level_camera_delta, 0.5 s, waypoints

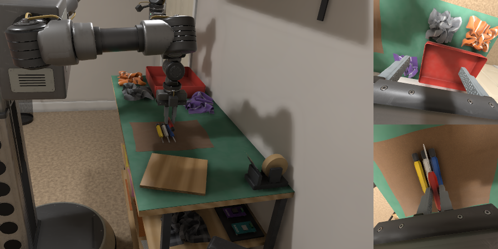R -22 542 1128, -1 100 0, 97 1 25, 16. L -125 311 1538, 0 100 0, -27 0 96, 110. Base. Camera 608, 4 44 90, 100 -8 0

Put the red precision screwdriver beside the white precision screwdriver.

R499509500500500500484 L500500500 B500500500
